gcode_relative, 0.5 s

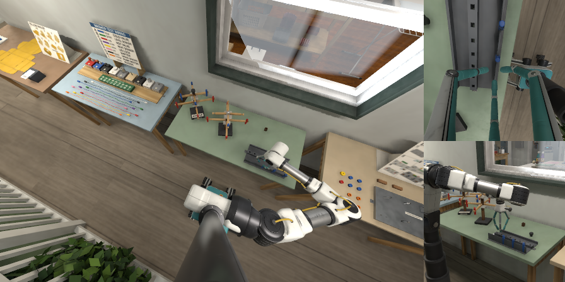R 429 -237 115, 0 0 -100, -91 42 0, 32, tips 0 -23 200, 20 11 200, -19 12 200. Base. Camera 36 13 1178, 35 15 -92, 39 -92 -1

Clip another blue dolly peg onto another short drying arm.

G91 G1 X-4.3 Y-10.8 Z-6.9 A0.2 B0.1 C-2.6 S32.1
